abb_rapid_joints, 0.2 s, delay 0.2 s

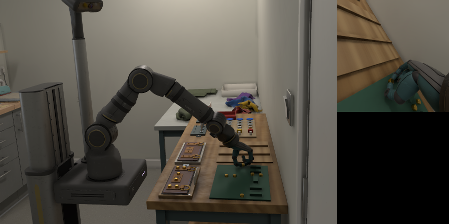R joints -2 32 6 98 28 15 -41, 577 103 6, 1 0 -100, 92 39 1, 3, tips 15 27 90, 15 49 91, 5 37 57. Torso joints 525. Base. Camera 585 -1309 546, -19 96 -22, 98 19 -6
MoveAbsJ [-1.8,32.3,6.0,98.2,27.6,15.3,-41.4], vmax, fine, tool0;
g_MoveTo 3.2;
Set_thumb [14.9,26.8,90.4];
Set_index [15.4,48.6,91.4];
Set_middle [5.3,36.6,57.3];
Set_torso [524.8];
Set_base [0.0,0.0,0.0];

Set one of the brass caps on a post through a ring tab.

MoveAbsJ [-8.0,24.1,2.7,101.5,24.4,20.2,-36.2], vmax, fine, tool0;
g_MoveTo 0.0;
Set_thumb [15.3,29.3,89.5];
Set_index [16.2,46.3,90.7];
Set_middle [5.3,36.6,57.7];
Set_base [-0.1,0.0,0.0];
